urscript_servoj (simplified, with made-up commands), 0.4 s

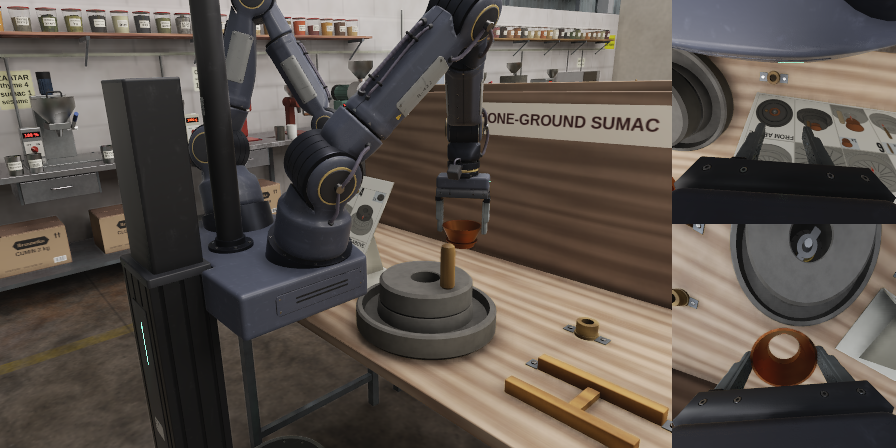R joints 12 36 18 108 -44 48 6, 447 -199 178, 1 0 -100, -51 86 -1, 86. L joints -55 32 -22 134 -11 28 44, 271 58 191, 0 0 -100, 0 100 0, 52. Torso joints 578. Base. Camera -425 -869 521, 58 76 -29, 79 -62 -4
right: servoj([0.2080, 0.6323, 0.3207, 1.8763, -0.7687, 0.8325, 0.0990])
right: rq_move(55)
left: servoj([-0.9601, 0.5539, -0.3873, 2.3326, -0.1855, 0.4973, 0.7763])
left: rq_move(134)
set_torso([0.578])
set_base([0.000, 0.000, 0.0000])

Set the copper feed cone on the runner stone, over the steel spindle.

right: servoj([0.3285, 0.4194, 0.3682, 2.2402, -0.8481, 0.6903, -0.0479])
right: rq_move(65)
set_base([0.000, 0.000, -0.0001])
